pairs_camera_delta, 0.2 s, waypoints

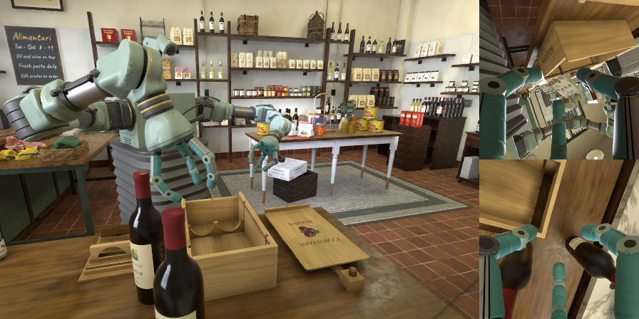R -89 50 498, 38 89 23, 6 22 -97, 62, tips 0 -39 147, 34 19 147, -34 20 147. L 70 27 994, -47 73 -49, 84 21 -50, 49, tips 0 33 146, 28 -16 146, -28 -17 146. Base. Camera 1282, 0 -96 -27

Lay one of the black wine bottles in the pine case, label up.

R: position x=-46 y=-41 z=-11 rotation rx=+2.3 ry=-2.7 rz=-9.0 grip=+1 thumb thumb_x=+0 thumb_y=+0 thumb_z=+0 index index_x=+0 index_y=+0 index_z=+1 middle middle_x=+0 middle_y=+0 middle_z=+1 | L: position x=+0 y=+0 z=+0 grip=+1 thumb thumb_x=+0 thumb_y=+0 thumb_z=+0 index index_x=+0 index_y=-1 index_z=+0 middle middle_x=+0 middle_y=+0 middle_z=+0 | base forward=+0 left=+0 turn_left=+0.0
